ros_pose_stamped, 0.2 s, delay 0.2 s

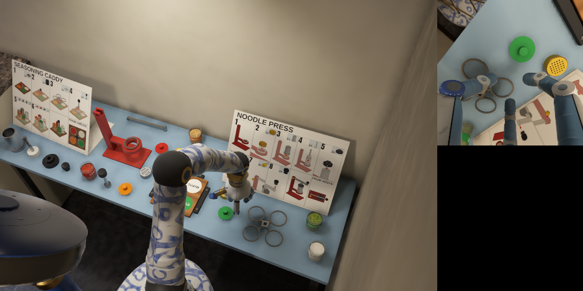R 452 -145 857, 2 1 -100, 100 3 2, 44, tips 0 -30 146, 26 15 147, -26 15 147. Base. Camera -314 -253 2195, 60 13 -79, 14 -99 -5
pose: {position: {x: 0.4520, y: -0.1450, z: 0.8574}, orientation: {x: 0.697, y: 0.717, z: 0.011, w: 0.004}}
gripper: {position: 0.0438}
thumb: {thumb_x: 0.0000, thumb_y: -0.0302, thumb_z: 0.1464}
index: {index_x: 0.0256, index_y: 0.0149, index_z: 0.1469}
middle: {middle_x: -0.0259, middle_y: 0.0150, middle_z: 0.1466}
base: {forward: 0.0000, left: 0.0000, turn_left: 0.000}

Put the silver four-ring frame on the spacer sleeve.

pose: {position: {x: 0.4289, y: -0.2328, z: 0.8463}, orientation: {x: 0.748, y: 0.664, z: 0.001, w: 0.006}}
gripper: {position: 0.0442}
thumb: {thumb_x: 0.0000, thumb_y: -0.0310, thumb_z: 0.1472}
index: {index_x: 0.0257, index_y: 0.0148, index_z: 0.1469}
middle: {middle_x: -0.0260, middle_y: 0.0151, middle_z: 0.1466}
